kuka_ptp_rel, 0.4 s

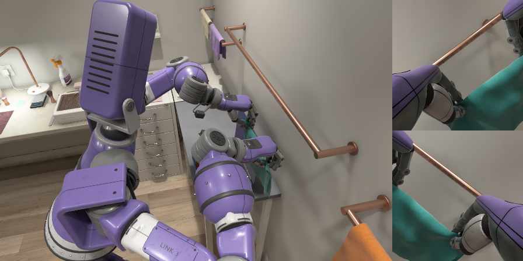R joints 113 49 -71 140 46 -91 76, 465 -88 1164, 39 6 -92, 91 14 39, 0, tips 15 38 124, 21 53 126, 4 53 126, -12 55 121. L joints 109 47 -67 139 44 -93 75, 466 82 1163, 38 -6 -92, -91 14 -39, 0, tips 15 -40 124, 21 -54 125, 4 -52 125, -13 -47 122. Torso joints 459. Base. Camera 214 -586 1757, 9 75 -65, 98 -17 -6

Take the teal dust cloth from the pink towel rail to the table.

R: PTP_REL {A1 -8.67, A2 0.92, A3 -5.84, A4 0.65, A5 -11.83, A6 3.58, A7 1.92}
R: GRIP(0.5)
L: PTP_REL {A1 -9.54, A2 0.93, A3 -4.33, A4 0.55, A5 -10.82, A6 3.39, A7 0.74}
SET_torso({t1 1.4})
